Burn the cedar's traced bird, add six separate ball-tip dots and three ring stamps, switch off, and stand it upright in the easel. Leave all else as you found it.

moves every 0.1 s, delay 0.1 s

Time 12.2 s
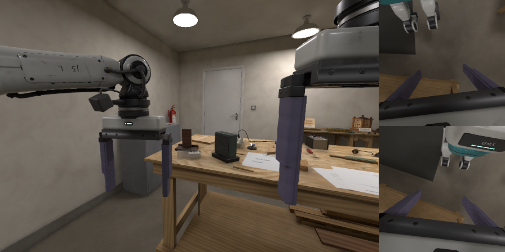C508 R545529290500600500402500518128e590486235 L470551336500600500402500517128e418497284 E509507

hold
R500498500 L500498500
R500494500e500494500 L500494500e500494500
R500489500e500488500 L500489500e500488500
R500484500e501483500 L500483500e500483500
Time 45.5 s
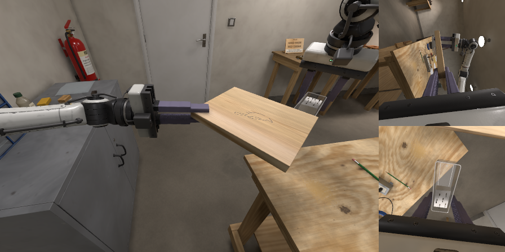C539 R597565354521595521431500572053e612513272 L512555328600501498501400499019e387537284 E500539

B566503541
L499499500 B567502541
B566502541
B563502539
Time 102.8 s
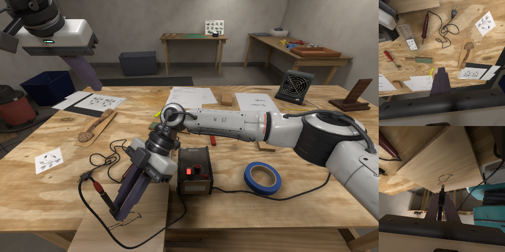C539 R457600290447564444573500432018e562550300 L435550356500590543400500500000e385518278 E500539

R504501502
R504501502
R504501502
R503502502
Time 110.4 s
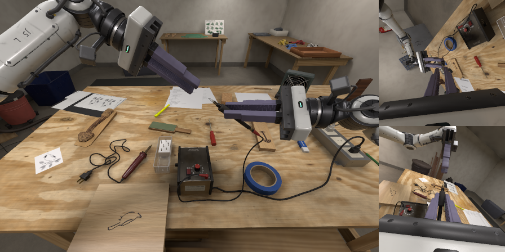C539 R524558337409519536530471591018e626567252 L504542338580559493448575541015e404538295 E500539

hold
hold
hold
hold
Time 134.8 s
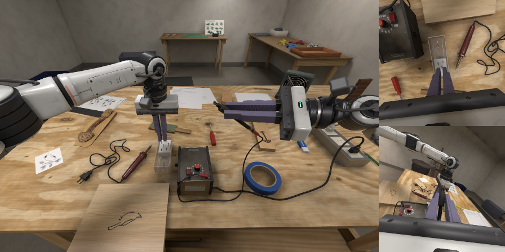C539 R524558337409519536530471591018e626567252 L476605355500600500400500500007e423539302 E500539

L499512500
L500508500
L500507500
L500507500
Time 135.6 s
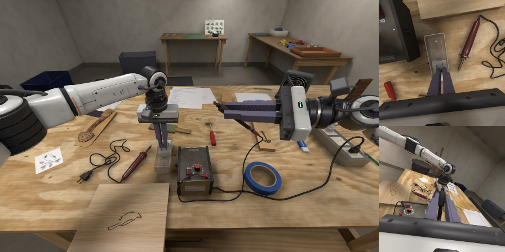C539 R524558337409519536530471591018e626567252 L475612356500600500400500500007e423542302 E500539

hold
hold
L500500500500500500493
hold
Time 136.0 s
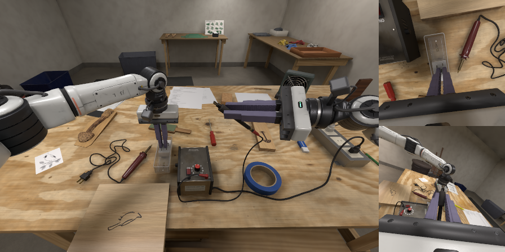C539 R524558337409519536530471591018e626567252 L475612356500600500400500500007e423542302 E500539

hold
hold
hold
hold
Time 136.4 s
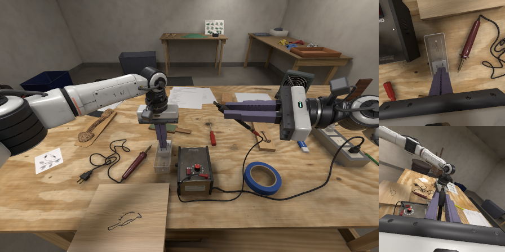C539 R524558337409519536530471591018e626567252 L475612356500600500400500500001e423542302 E500539

hold
hold
L502488499500501499500
L505476498500502496500
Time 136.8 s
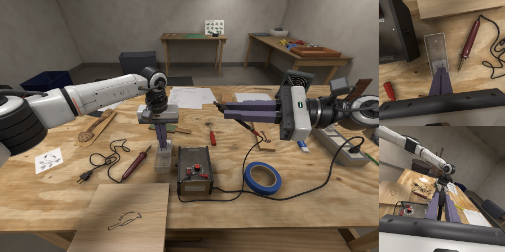C539 R524558337409519536530471591018e626567252 L476610355500600500400500501001e423541302 E500539

L511463494501504490500
L518455490502506483500
L525447487504509477500
L530444484505510474500
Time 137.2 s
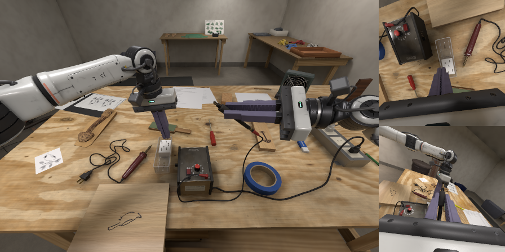C539 R524558337409519536530471591018e626567252 L483591351524597502403524510001e413537299 E500539

L531441483506510472500
L531440483507510472500
L531440484508510472500
L530442484508509473500
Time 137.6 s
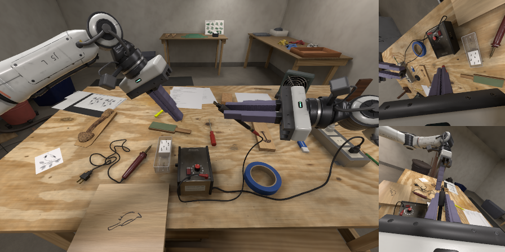C539 R524558337409519536530471591018e626567252 L498561343566575505428562531001e402539294 E500539

L529451485508507476500e489510494
Re502497499 L528463488507506480500e494510497
L525482492504504487500
L521498496502501494500
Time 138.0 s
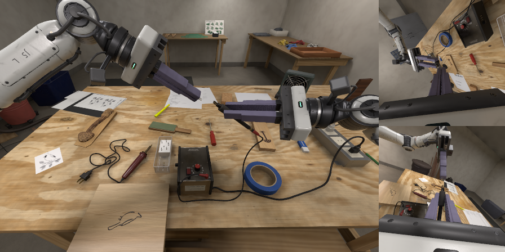C539 R524558337409519536530471591018e626566252 L509548338582556505447574541001e400543293 E500539

L512503498501500497500
hold
hold
hold
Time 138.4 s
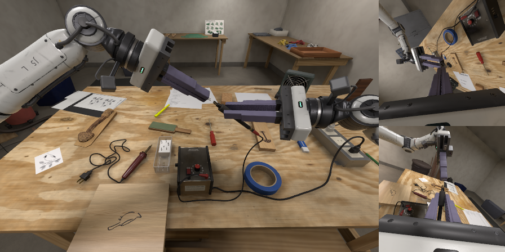C539 R524558337409519536530471591018e626566252 L512549338584554506449575541001e400544293 E500539

L504502501
L507503501
L507503501
L504503500
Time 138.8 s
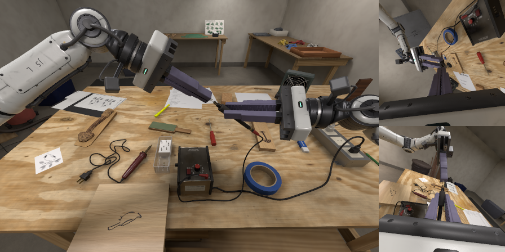C539 R524558337409519536530471591018e626566252 L514550338584554506449575541001e402545294 E500539

L501503500
L499503501
L500501500
L501500499
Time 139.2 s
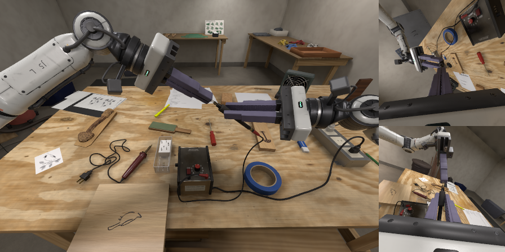C539 R525558337409520536530471591018e626566252 L514550338584554506449575541001e402545294 E500539

L501500499
L500502500
L501501499
L501500499
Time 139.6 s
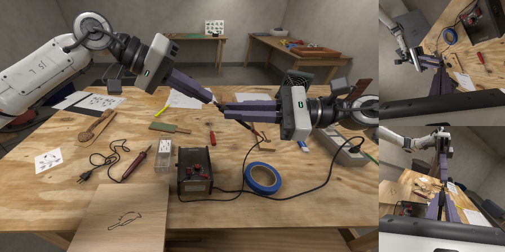C539 R525558337409520536530471591018e626566252 L514550338584554506449575541001e402545294 E500539

L501500499
L500502500500502501500
L501501500502506502500
L502500501502509503500
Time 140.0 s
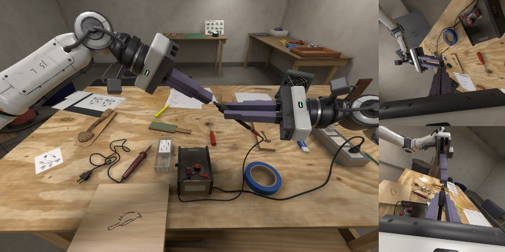C539 R524558337409520536530471591018e626566252 L514550338583555502450574545001e403545295 E500539

L502500501493505504500
L502501501484498504500
L502502500491499503500
L502502500502503501500
